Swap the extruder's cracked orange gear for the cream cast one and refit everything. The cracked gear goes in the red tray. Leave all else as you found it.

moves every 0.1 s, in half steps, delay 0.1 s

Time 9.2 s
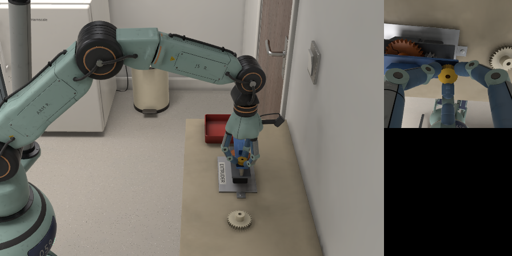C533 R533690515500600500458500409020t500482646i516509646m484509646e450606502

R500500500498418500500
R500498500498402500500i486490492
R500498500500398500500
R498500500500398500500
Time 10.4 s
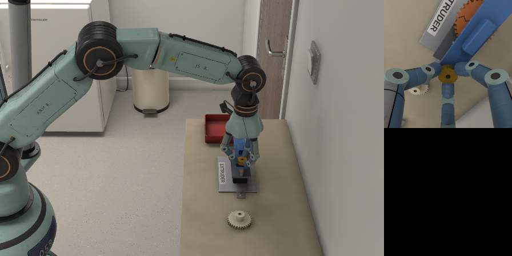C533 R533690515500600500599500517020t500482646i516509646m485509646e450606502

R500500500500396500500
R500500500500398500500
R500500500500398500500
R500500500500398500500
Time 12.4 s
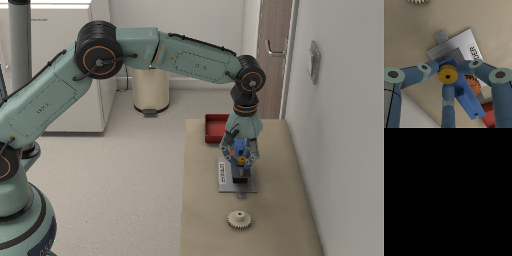C533 R533690515500600500457500590031t500477646i520512646m480512646e450606502

R500500500502608500500t500499500m499500500
R500500498502610500500
R500500500500610500500
R500500500500612502500
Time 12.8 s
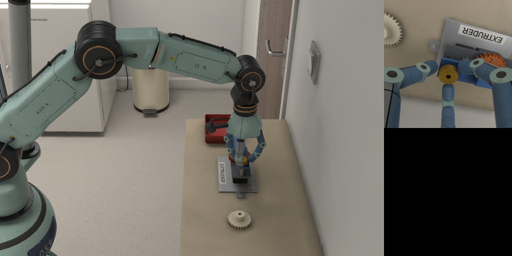C533 R533690515500600500538500593033t500476646i521512646m479512646e450606502

R500500500502610500500
R500500500502610500500
R500500500500610500500
R500500500500610500500
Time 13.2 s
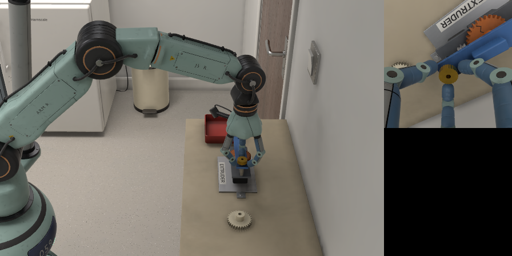C533 R533690515500600500594500535033t500476646i521512646m479512647e450606502

R500500500500612500500
R500500500502610500500
R500500500502608500500
R500500500500610500500
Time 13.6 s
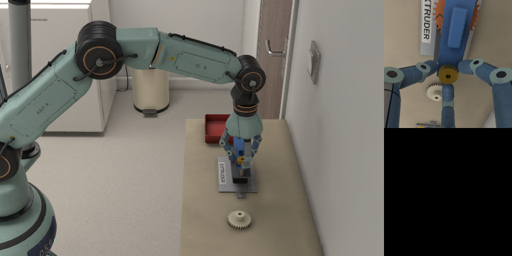C533 R533690515500600500589500454033t500476646i521512646m479512647e450606502

R500500500500612500500
R500500500500612500500
R500500500500608500500
R500500500500608500500
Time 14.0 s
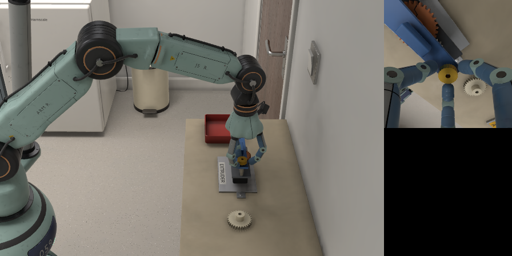C533 R533690515500600500525500403033t500476646i521512646m479512647e450606502

R500500500500610500500
R500500500500610500500
R500500500500608500500t500504500i496498500m504498500
R500500500500610500500
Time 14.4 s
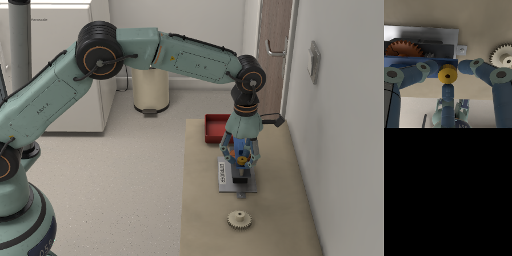C533 R533690515500600500446500416033t500476646i521512646m479512647e450606502

R500500500500604498500t500504500i496498500m504498500
R500500500500566498500t500504500i496498500m504497500
Rt500504500i496498500m504497500
Rt500499500i496497500m504497500
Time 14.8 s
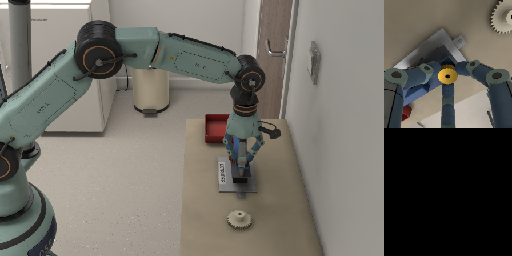C533 R533690515501600500408500461023t500480647i517510647m483510647e450606502

Rt500504498i495497497m506497497
R500500500500492500500t500509495i489493493m511493493
R500500500500454500500t500514494i484491490m516490490
R500500500500412500500
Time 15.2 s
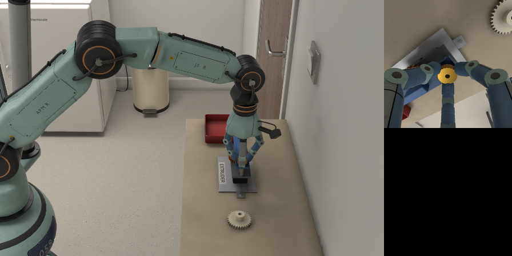C533 R533690515500600500411500455021t500481646i515509646m484509646e450606502

R500498500500394500500m515492492
R500498500500392500500i486491492
R500500500498390500500
R500500500498390500500
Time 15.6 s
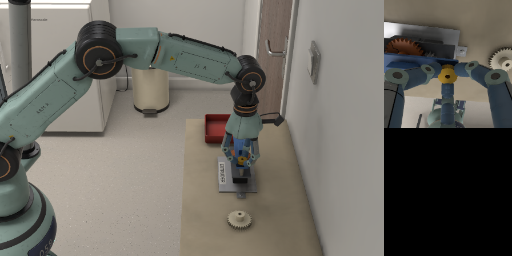C533 R533690515500600500469500405020t500482646i515509646m484508646e450606502

R500498500500388500500
R500498500500390500500
R500498500500390500500
R500500500500390500500
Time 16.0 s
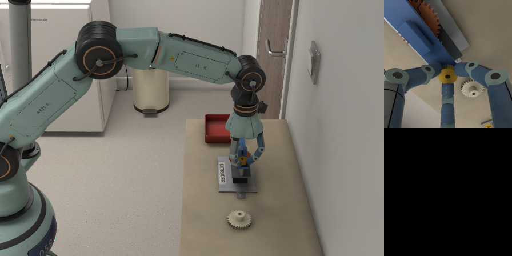C533 R533690515500600500549500413020t500482646i515509646m484509646e450606502

R498500500498390500500
R498498500498392500500
R500498500500390500500
R500500500500390500500t500511495i486489492m516492491
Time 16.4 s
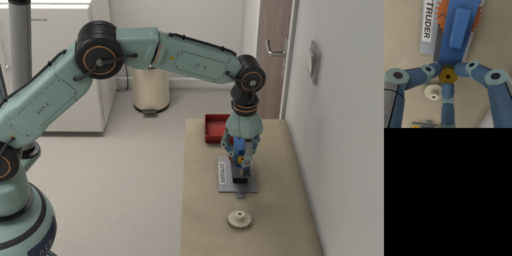C533 R533690515500600500597500477020t500482646i515509646m484509646e450606502

R500500500500388500500
R500498500498392500500
R500498500498388500500
R500500500500390500500
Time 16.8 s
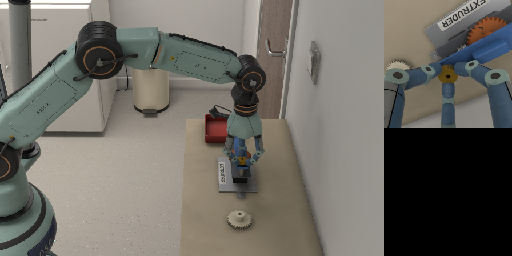C533 R533690515500600500582500558020t500482646i516509646m485509646e450606502

R500500500500392500500
R498498500500392500500
R498498500498388500500
R500500500498388500500
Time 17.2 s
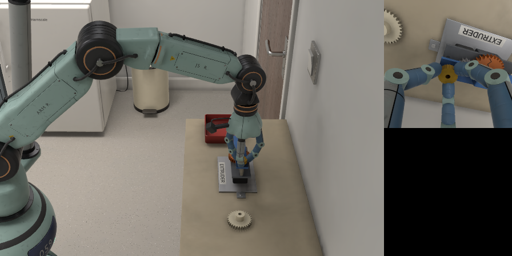C533 R533690515500600500512500599020t500482646i516509646m485509646e450606502

R500500500500392500500
R500498498500392500500
R500500498500390500500
R500500500500392500500t500509496i489493494m511493494
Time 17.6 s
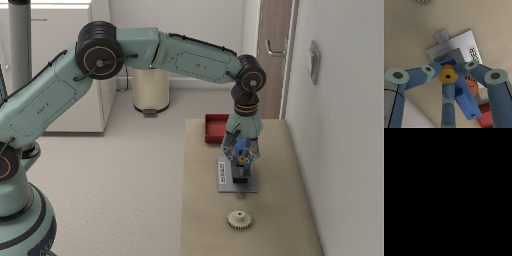C533 R533690515500600500435500576020t500482646i516509646m485509646e450606502

R500498500500388500500t500503499i496497498m504498498
R500500500500402500500t500499500i501500500m499501500
R500500500500484498500t500497500i503501500m498502500
R500500500500564498500t500495500i504502500m497502500
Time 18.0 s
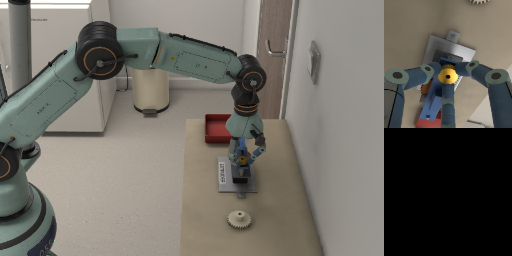C533 R533690515500600500401500517023t500481646i517510646m483510646e450606502

R500500500500602500500
R500500500500612500500t500498500
R500500500500608500500t500499500i502501500m498501500
R500500500502608500500
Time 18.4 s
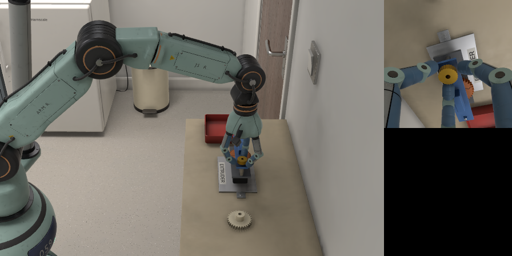C533 R533690515500600500440501580030t500477646i520511646m481512646e450606502

R500500500502608500500t500499500m498500500
R500500500500610500500
R500500500500608500500m499500500
R500500500502610500500
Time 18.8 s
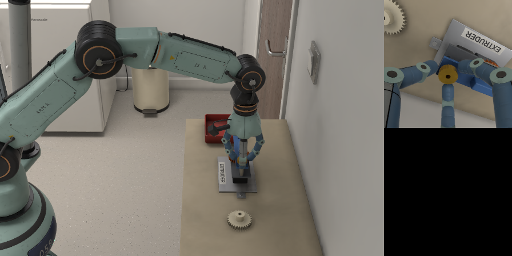C533 R533690515500600500517500598032t500476646i521512646m479512646e450606502

R500500498502612500500
R500500500500610500500
R500500500500610500500
R500500500502608500500
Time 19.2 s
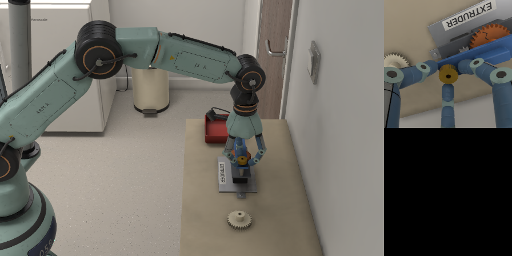C533 R533690515500600500585500552033t500476646i521512646m479512647e450606502

R500500500502608500500
R500500500502612500500
R500500500500608500500
R500500500500608500500
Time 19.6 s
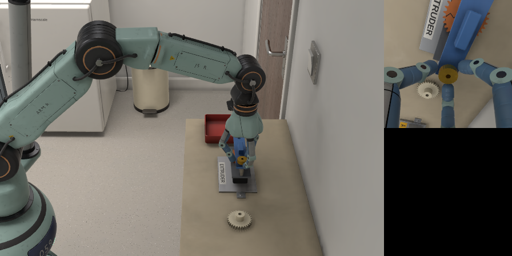C533 R533690515500600500596500472033t500476646i521512646m479512647e450606502

R500500500502608500500
R500500500502612500500
R500500500500610500500
R500500500500610500500
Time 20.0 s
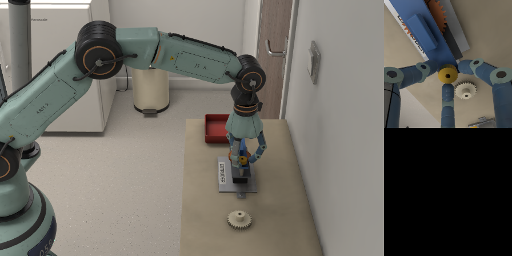C533 R533690515500600500545500411033t500476646i521512646m479512647e450606502

R500500500500610500500
R500500500500608500500
R500500500500612500500
R500500500500610500500t500504500i496498500m504498500
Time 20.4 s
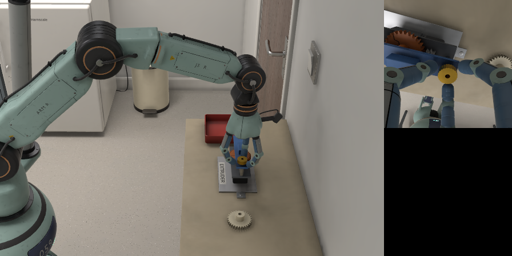C533 R533690515500600500464500407033t500476646i521512646m479512647e450606502

R500500500500610500500
R500500500500604500500t500504500m504498500
R500500500500564500500t500504500i496498500m504497500
Rt500504500i496498500m504497500
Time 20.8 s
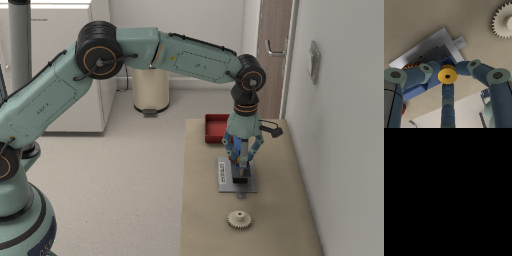C533 R533690515500600500409500458025t500480646i518510646m482510647e450606502

Rt500499500i496498500m500499500
Rt500502499i497498498m504498498
R500500500500492500500t500508497i491495495m510494495
R500500500500454500500t500510496i489494494m513493494
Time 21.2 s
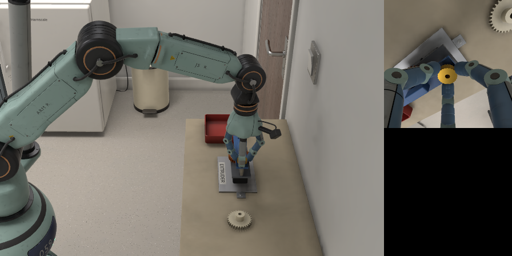C533 R533690515500600500408500461022t500480647i516509647m483510647e450606502

R500500500500412500500m512493494
R500500500500394500500t500509496i489493494m512493494
R500500500500390500500t500511495i488492493m514492493
R500500500500390500500t500512494i486491492m515492491
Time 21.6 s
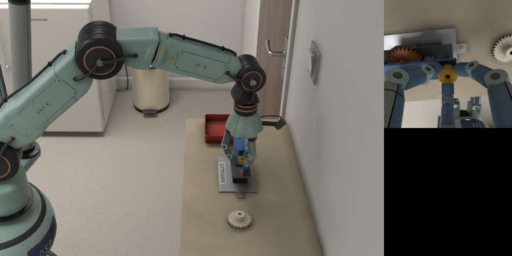C533 R533690515500600500450500413020t500482646i515509646m484509646e450606502

R500500500500392500500m516491491
R500500500500390500500
R500498500500390500500i485491492
R500498500500388500500
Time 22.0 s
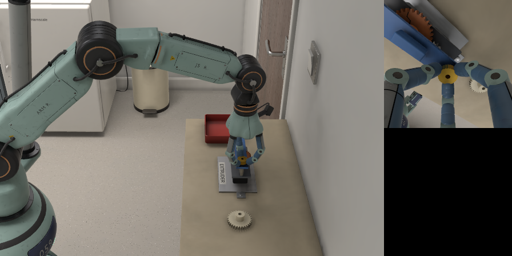C533 R533690515500600500530500405020t500482646i515509646m485509646e450606502

R498500500500390500500
R498500500500390500500
R500498500500392500500
R500498500500390500500
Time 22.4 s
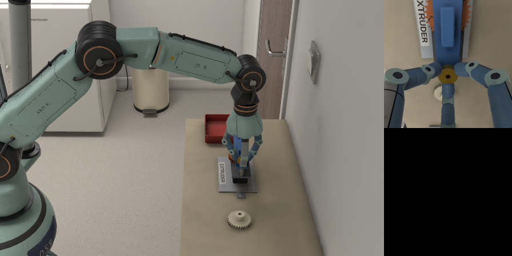C533 R533690515500600500591500459020t500482646i515509646m485509646e450606502

R500500500500392500500
R500500500498392500500
R500498500498392500500
R500498500500390500500
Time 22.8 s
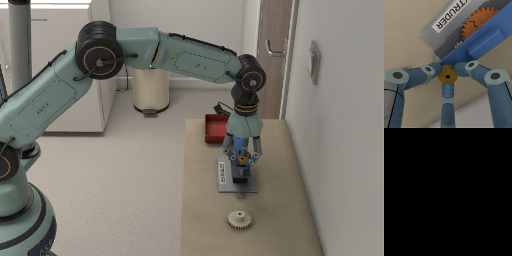C533 R533690515500600500592500539020t500482646i515509646m485509646e450606502

R500500498500390500500i486490491
R498500498500390500500
R500498500500390500500
R500498500498390500500
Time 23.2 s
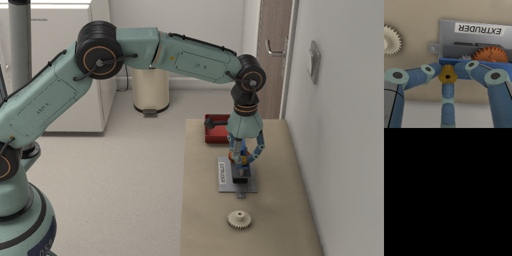C533 R533690515500600500533500594020t500482646i515509646m485509646e450606502

R500500500498390500500
R500500498500392500500
R500498498500388500500
R500498500500392500500
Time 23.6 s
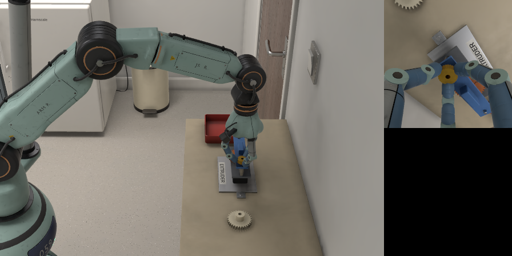C533 R533690515500600500452500588020t500482646i515509646m485509646e450606502

R500500500500390500500t500509496i489493494m512493494
R500500500500390498500t500503499i496497498m504498498
R500498500500408498500t500499500i501501500m499501500
R500500500500482500500t500497500i503501500m497502500
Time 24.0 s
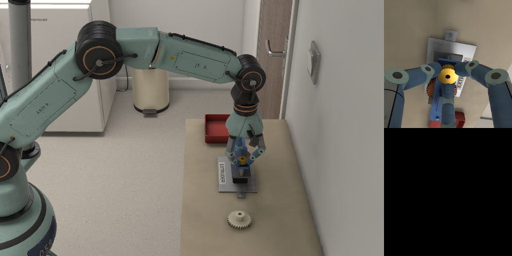C533 R533690515500600500403500525021t500481646i516509646m484509646e450606502

R500500500500564500500t500496500i504502500m497502500
R500500500500602500500
R500500500500608500500m497501500
R500500500500612500500t500499500i502501500m498501500
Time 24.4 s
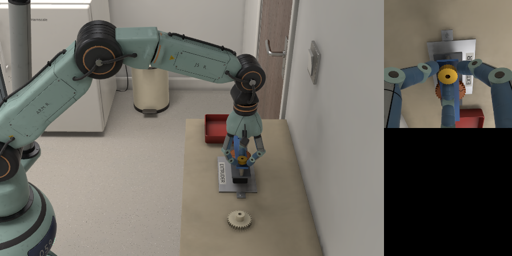C533 R533690515500600500424500565029t500477646i519511646m481511646e450606502

R500500500500608500500t500499500m498501500
R500500500502610500500t500499500
R500500500502612500500
R500500500500610502500t500499500
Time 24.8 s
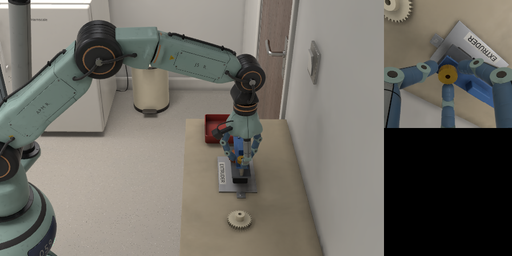C533 R533690515500600500497500600032t500476646i521512646m479512647e450606502

R500500500500610502500
R500500500500608500500
R500500500500610500500
R500500500502612500500
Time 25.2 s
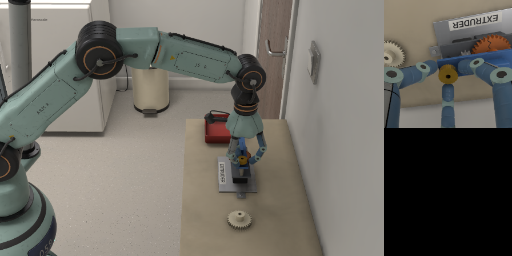C533 R533690515500600500572500570033t500475646i521512646m479512647e450606502

R500500500502612500500
R500500498500608500500
R500500500500610500500
R500500500500612500500
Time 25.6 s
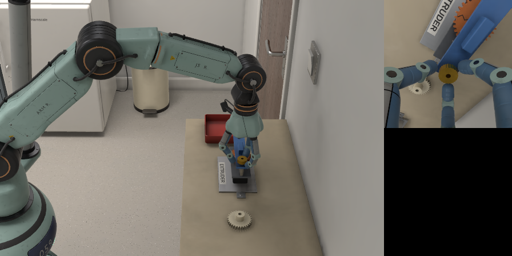C533 R533690515500600500600500493033t500475646i521512646m479512647e450606502

R500500500500608500500
R500500500500608500500
R500500500500608500500
R500500500500608500500
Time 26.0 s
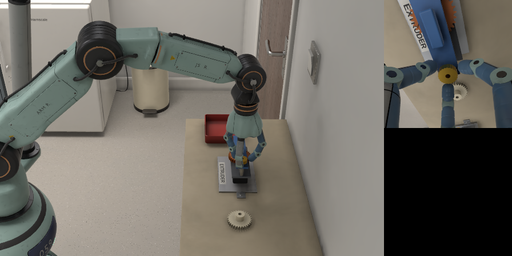C533 R533690515500600500562500421033t500475646i521512646m479512647e450606502

R500500500500608498500
R500500500500610498500
R500500500502610500500
R500500500502610500500
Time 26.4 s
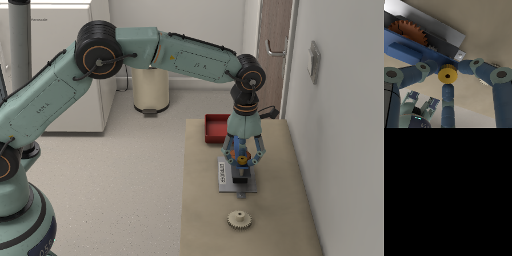C533 R533690515500600500484500401033t500475646i521512646m479512647e450606502

R500500500500610500500t500504500i497498500m504498500
R500500500500610500500
R500500500500604500500t500504500m504497500
R500500500500562500500t500504500i497498500m504497500
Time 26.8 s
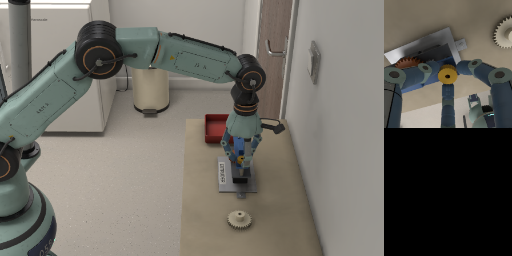C533 R533690515500600500416500445027t500479646i519510646m482511647e450606502

R500500500500522500500t500504500i497499500m504497500
Rt500499500i497499501m501500500
Rt500501500i500501500m502499499
R500500500500492500500t500506497i494497497m508495496
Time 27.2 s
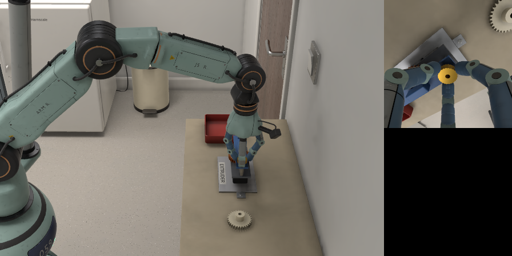C533 R533690515500600500408500462024t500480647i517509647m483510647e450606502

R500500500500454500500t500511496i488493494m514492493
R500500500500412500500t500514494i484491491m518490490
R500500500500392500500
R500500500500388500500i486491492
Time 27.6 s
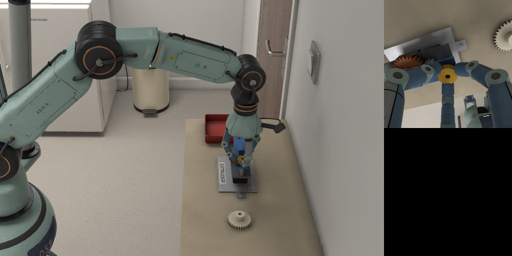C533 R533690515500600500433500426020t500482646i515509646m484509646e450606502

R500500500500390500500
R500500500500390500500
R500500500500390500500
R500500500500390500500
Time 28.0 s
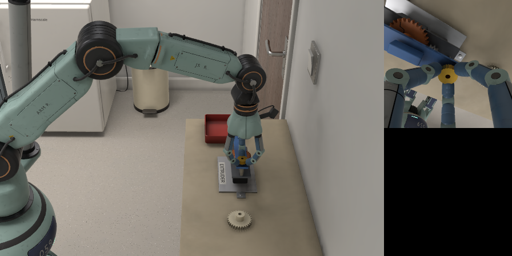C533 R533690515500600500510500400020t500482646i516509646m485509646e450606502

R500500500500388498500
R500500500500388498500
R500500500498388500500
R500500500498390500500
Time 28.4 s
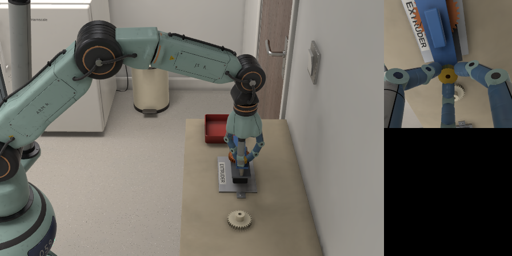C533 R533690515500600500580500440020t500482646i516509646m485509646e450606502

R500500500500388500500
R500498500500390500500
R500500500498392500500
R500500500498390500500
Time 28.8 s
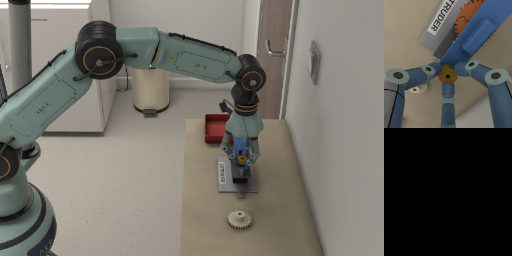C533 R533690515500600500598500519020t500482646i516509646m485509646e450606502

R500500500500390500500
R500500500500388500500
R500498500500388500500
R500500500498392500500
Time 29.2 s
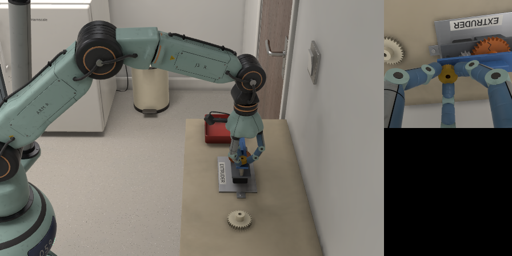C533 R533690515500600500551500586020t500482646i516509646m485509646e450606502

R500500500498390500500
R500498500500390500500
R500500498500390500500
R500500498500392500500
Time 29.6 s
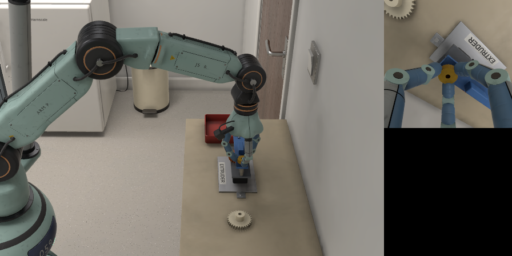C533 R533690515500600500472500596020t500482646i516509646m485509646e450606502

R500500500500388500500
R500500500500388500500t500509496i489494495m513493494
R500500500498392500500t500503498i496498498m504497498
R500500500498404500500t500499500i501500500m499500500
